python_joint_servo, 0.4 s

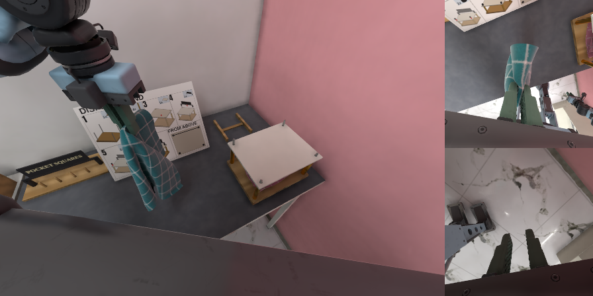R joints 31 48 -105 87 3 -38 99, 65 -316 502, 0 -1 -100, -1 -100 1, 22. L joints 123 55 -77 123 112 -106 73, 360 235 1164, 0 -1 -100, 1 -100 1, 7. Torso joints 473. Base. Head 8 50. Camera 145 11 1389, 64 9 -77, 14 -99 0
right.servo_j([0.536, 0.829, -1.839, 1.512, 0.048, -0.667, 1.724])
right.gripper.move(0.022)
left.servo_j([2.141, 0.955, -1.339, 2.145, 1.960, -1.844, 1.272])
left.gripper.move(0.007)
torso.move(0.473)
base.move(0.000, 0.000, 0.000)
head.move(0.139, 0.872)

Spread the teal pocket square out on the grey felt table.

left.servo_j([2.142, 0.954, -1.338, 2.145, 1.961, -1.844, 1.274])
left.gripper.move(0.004)
base.move(-0.040, 0.056, 0.236)
head.move(0.139, 0.870)
